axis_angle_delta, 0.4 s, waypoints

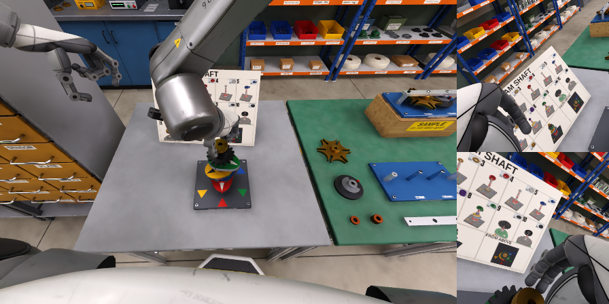R 434 63 235, 0 0 -100, 93 -37 0, 50, tips 13 18 134, 26 84 135, 7 84 135, -11 43 71. L 460 335 367, -11 -20 -97, -89 46 0, 34, tips 14 -16 125, 16 -86 126, 7 -47 80, -11 -44 71. Base. Head 6 53. Camera 128 10 615, 60 6 -80, 10 -100 0

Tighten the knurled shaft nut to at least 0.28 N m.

right position: 0.0 0.0 0.0; rotation: -0.04 0.04 -1.00 1.4; gripper: 4.0; thumb: 0.1 0.4 0.0; index: 0.0 -0.6 0.0; middle: 0.0 -0.6 0.0; ring: 0.0 0.0 0.0
left position: 0.0 0.0 0.0; rotation: 0.93 -0.36 0.11 0.1; gripper: 3.4; thumb: -0.1 0.0 0.0; index: 0.0 0.0 0.1; middle: 0.0 0.0 0.0; ring: 0.0 0.0 0.0
base: 0.0 0.0 0.0
